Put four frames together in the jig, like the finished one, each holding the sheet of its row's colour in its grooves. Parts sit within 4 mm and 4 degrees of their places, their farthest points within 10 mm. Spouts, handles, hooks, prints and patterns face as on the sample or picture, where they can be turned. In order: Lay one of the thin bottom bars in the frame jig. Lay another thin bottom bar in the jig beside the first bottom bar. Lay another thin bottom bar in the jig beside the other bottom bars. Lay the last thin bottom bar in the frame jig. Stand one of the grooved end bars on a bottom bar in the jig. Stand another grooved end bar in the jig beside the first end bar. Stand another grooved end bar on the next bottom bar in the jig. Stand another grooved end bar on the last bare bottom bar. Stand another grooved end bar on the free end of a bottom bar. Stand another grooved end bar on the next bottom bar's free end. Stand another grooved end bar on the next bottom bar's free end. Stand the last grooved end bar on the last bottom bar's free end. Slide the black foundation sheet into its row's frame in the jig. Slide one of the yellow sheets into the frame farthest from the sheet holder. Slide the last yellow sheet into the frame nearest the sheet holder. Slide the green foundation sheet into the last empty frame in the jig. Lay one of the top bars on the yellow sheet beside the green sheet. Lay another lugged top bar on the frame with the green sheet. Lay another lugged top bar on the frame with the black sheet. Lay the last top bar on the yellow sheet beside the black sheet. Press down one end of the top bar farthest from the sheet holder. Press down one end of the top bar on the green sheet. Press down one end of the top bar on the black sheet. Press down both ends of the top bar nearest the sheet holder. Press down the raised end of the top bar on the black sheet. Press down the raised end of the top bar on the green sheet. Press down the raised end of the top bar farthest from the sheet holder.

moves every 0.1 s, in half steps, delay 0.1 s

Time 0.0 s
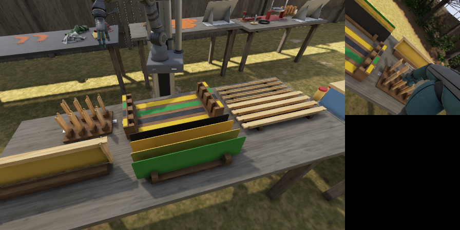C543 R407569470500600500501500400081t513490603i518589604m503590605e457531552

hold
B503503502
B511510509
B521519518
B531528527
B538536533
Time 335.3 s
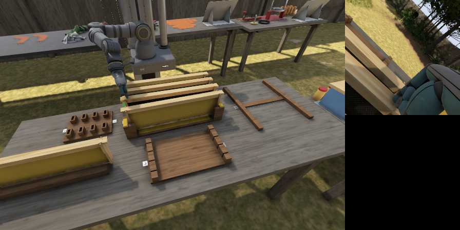C543 R442604395509598484524483404000t518537567i515541605m505536563e389562493

R502542502
R502540500i500499500
hold
R502530498i500498499
hold
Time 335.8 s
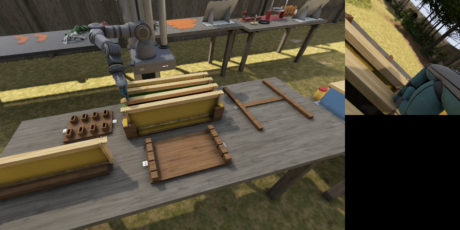C543 R442606395509598483524481405000t518537567i514542605m505536563e389564494

Ri500497499
hold
R502528500i501495498
R502512500i500497499
R502492502
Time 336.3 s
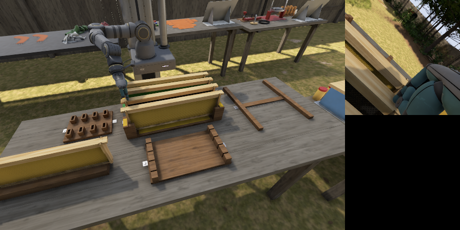C543 R442606395509598483523481405000t518537567i514541605m505536563e389564494

R497470522
R490452545e485480542
R482456572i500499500e474484570
R477482587i500501500e471498584
R482512574
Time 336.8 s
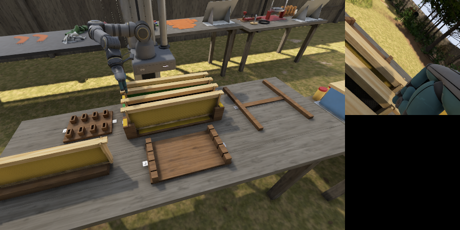C543 R440601402509598485524483404000t518537567i515539604m505536563e387561499

R489530549
R495538521
R498538508
R500538502
R500538500
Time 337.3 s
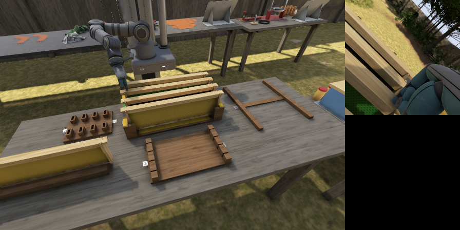C543 R438605411509598484524483404000t518537567i515538604m505536563e384562509

R502534498i499504501
hold
Ri499505502
Ri500503501
hold
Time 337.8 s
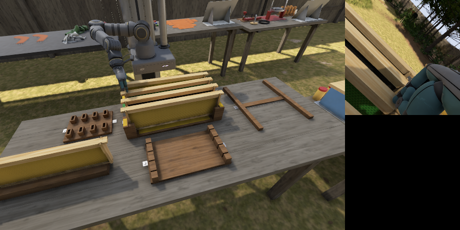C543 R438607411509598483524482405000t518537567i515540604m505536563e384563509

Ri499503501
R502516498
R502500498
R500480508e500490508
R494458527i500501500e495486534
R486450554e493486560
R480468582i500499500e491496588
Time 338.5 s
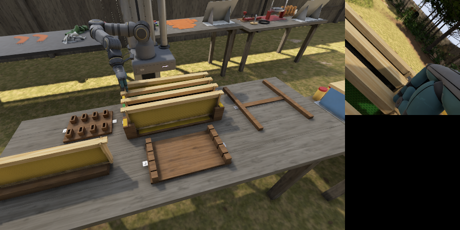C543 R438604412509598485524483404000t518537567i514542605m505536563e384562510

R480498584i500498500
R486522564
R492534537i500499500
R497538516
R499536504
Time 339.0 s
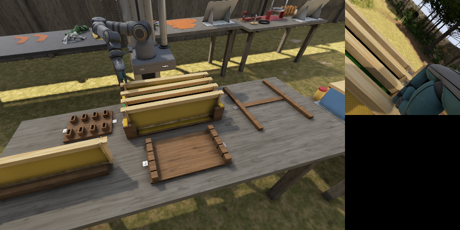C543 R434603425509598485524483404000t518537567i515539604m505536563e382563525

R500536500
R500534498
R502528498
hold
R502524498
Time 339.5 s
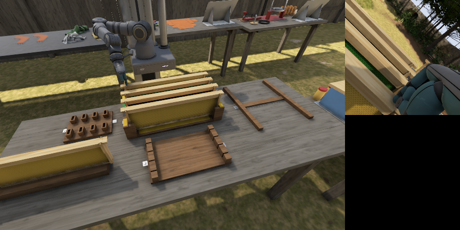C543 R434606426509598484524482405000t518537567i514541605m505536563e382564526

hold
Ri500499500
R502520498i500498499
R502504498e498506498
R502482498
R502444498i500499500
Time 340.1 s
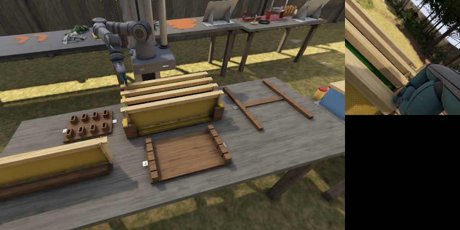C543 R434606426509598484523482404000t518537567i515540604m505536563e382564526

R500404498i500499500
R500380498i500501500e505462495
R500376498i500502501
R502394498
R502418500
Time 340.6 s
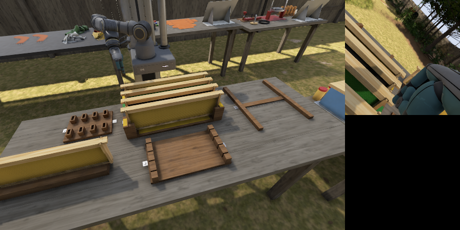C543 R434588426508599485524483404000t518537567i515540604m505536563e383559525

R502450498
hold
hold
R500498498
hold
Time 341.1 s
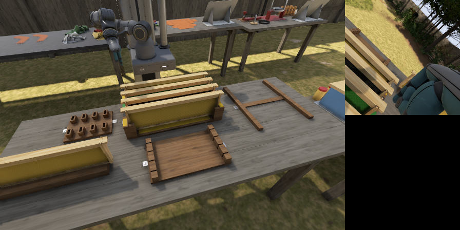C543 R434579426509599485524483404000t518537567i515541605m505536563e384555524

hold
hold
hold
R498502498
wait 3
R500500498
hold
hold
Rt499500502i499502501
Rt499498515i499514503m500501509
Rt497484532i500531503m499509526
Rt496464535i501540501m498533540
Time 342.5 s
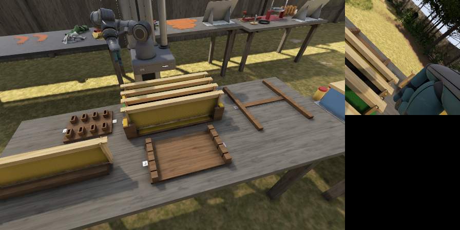C543 R434580426509599485524483404000t517537575i514547606m505536567e384555524

Rt496455522i503536497m499550533
Rt498466508i504524496m500539518
Rt499481499m500527503
Rt500492498m500512499
hold
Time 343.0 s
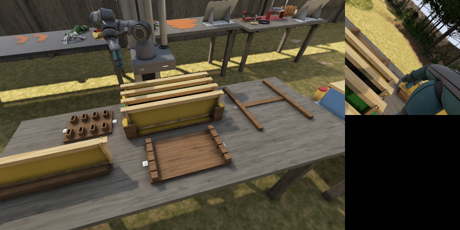C543 R434580426509599485524483404081t513492604i518588605m504585606e384555524

Rm500503500
hold
hold
hold
hold
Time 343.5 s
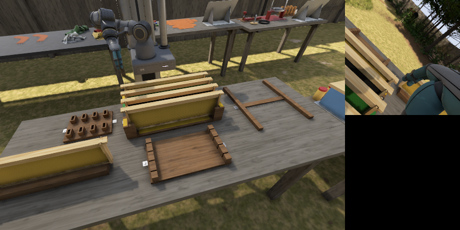C543 R434580426509599485524483404081t513490603i518589604m503590605e384555524

hold
hold
hold
hold
hold
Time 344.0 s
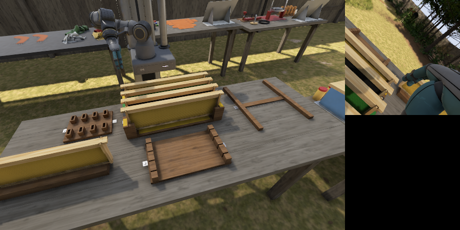C543 R434580426509599485524483404081t513490603i518589604m503590605e384555524

done
